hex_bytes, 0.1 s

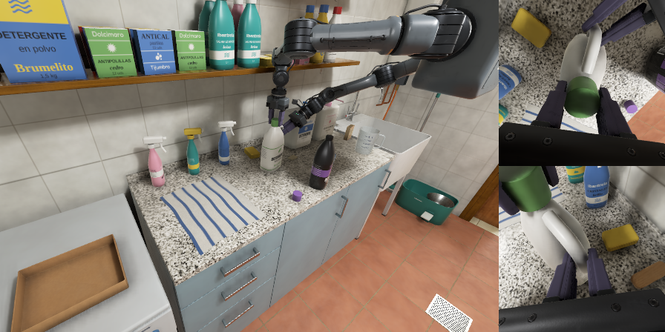R 199 461 1097, -75 62 -22, -30 -3 95, 19. L 146 392 1036, 0 100 0, 83 0 -56, 42. Base. Camera 1513, 3 53 85, 100 -5 0

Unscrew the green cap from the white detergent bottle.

800800800800800800FFF7FE7FF7FA7FC805569A8A800800800
